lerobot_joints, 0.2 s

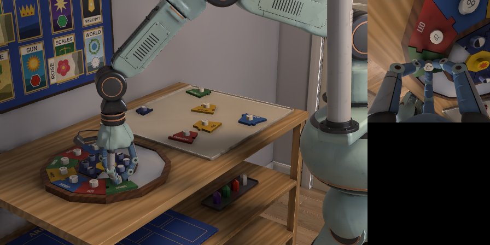R joints -48 60 73 -4 45 112, 394 464 41, -2 0 -100, 49 -87 -1, 16, tips 0 -17 146, 14 8 145, -13 8 145. Torso joints 310. Base. Camera -548 1357 707, 58 -72 -37, -78 -62 -1
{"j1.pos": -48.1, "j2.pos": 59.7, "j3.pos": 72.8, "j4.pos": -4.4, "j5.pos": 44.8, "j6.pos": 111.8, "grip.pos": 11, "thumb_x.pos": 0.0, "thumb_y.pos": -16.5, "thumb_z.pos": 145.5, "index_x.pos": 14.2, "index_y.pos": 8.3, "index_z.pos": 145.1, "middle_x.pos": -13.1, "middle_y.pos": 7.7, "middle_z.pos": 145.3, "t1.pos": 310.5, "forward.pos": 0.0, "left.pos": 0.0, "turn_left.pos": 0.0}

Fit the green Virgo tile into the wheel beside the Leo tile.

{"j1.pos": -48.1, "j2.pos": 60.1, "j3.pos": 72.7, "j4.pos": -4.4, "j5.pos": 44.5, "j6.pos": 111.8, "grip.pos": 1, "thumb_x.pos": 0.0, "thumb_y.pos": -5.3, "thumb_z.pos": 140.4, "index_x.pos": 0.5, "index_y.pos": 0.5, "index_z.pos": 137.9, "middle_x.pos": 1.7, "middle_y.pos": -1.1, "middle_z.pos": 136.8, "t1.pos": 310.5, "forward.pos": 0.0, "left.pos": 0.1, "turn_left.pos": 0.0}
